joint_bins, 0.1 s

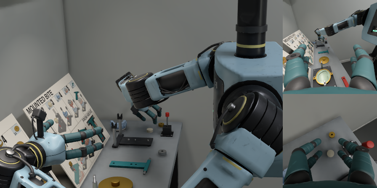R joints 68 9 95 66 -102 -57 149, 331 -707 63, -35 -51 -79, -83 56 0, 42, tips 19 -29 131, 19 29 131, -19 29 131, -19 -29 131. L joints 38 23 -22 86 -60 92 -156, 450 41 299, -34 -94 -7, -94 34 0, 112, tips 19 66 131, 19 -66 131, -19 -66 131, -19 66 131. Torso joints 750. Base. Camera 197 931 679, 10 -95 -30, -100 -9 -3

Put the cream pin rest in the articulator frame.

126 128 129 126 129 129 130 92 128 129 128 128 127 128 128 127 128 128 129 128 128 128 128 128 128 128 128 255 128 128 128 128 128 128 128 128 128 128 128 128 128 128 128 128
